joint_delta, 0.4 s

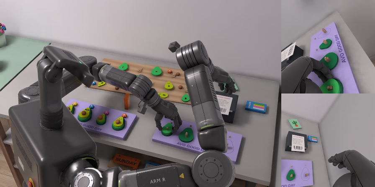R joints 122 40 -68 97 -100 103 -126, 519 -178 328, 0 0 -100, 100 0 0, 96, tips 15 -12 123, 21 106 124, 4 106 125, -13 107 122, -28 104 102. L joints 87 32 -78 111 61 -68 36, 495 10 39, 0 0 -100, -73 68 0, 36, tips 15 -20 124, 24 -71 126, 6 -72 125, -10 -42 56, -22 -41 51. Torso joints 180. Base. Camera -122 -769 1034, 42 65 -63, 83 -56 -3

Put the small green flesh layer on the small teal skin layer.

L499500499500499500500506t500503500i500498500m500496500r500500500l501501501 B500500500
